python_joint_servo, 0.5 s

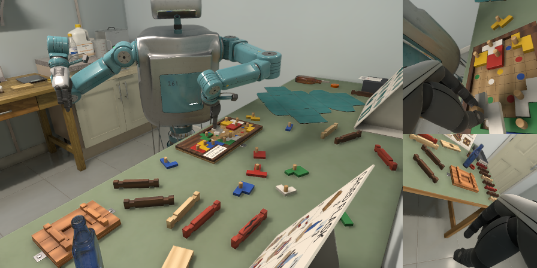R joints 7 58 49 133 73 -106 17, 381 -441 975, 0 0 -100, 100 0 0, 12, tips 15 28 125, 15 65 126, 7 43 74. L joints 99 18 -93 90 118 -105 -118, 409 90 858, 0 0 -100, 97 -24 0, 2, tips 15 -33 125, 16 -56 126, 6 -44 69. Torso joints 202. Base. Camera 1410 -153 1310, -89 17 -43, 20 98 -3
right.servo_j([0.127, 1.004, 0.848, 2.315, 1.275, -1.852, 0.289])
right.gripper.move(0.012)
right.move_thumb(0.015, 0.028, 0.125)
right.move_index(0.015, 0.065, 0.126)
right.move_middle(0.007, 0.043, 0.074)
left.servo_j([1.720, 0.315, -1.617, 1.574, 2.055, -1.832, -2.066])
left.gripper.move(0.002)
left.move_thumb(0.015, -0.033, 0.125)
left.move_index(0.016, -0.056, 0.126)
left.move_middle(0.006, -0.044, 0.069)
torso.move(0.202)
base.move(0.000, 0.000, 0.000)

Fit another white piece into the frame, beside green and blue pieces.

right.servo_j([0.127, 1.003, 0.848, 2.313, 1.275, -1.851, 0.288])
right.move_thumb(0.015, 0.028, 0.124)
right.move_index(0.015, 0.066, 0.126)
right.move_middle(0.006, 0.043, 0.074)
left.servo_j([1.814, 0.213, -1.767, 1.561, 2.087, -1.793, -2.247])
left.gripper.move(0.000)
left.move_thumb(0.016, -0.038, 0.124)
left.move_index(0.017, -0.052, 0.125)
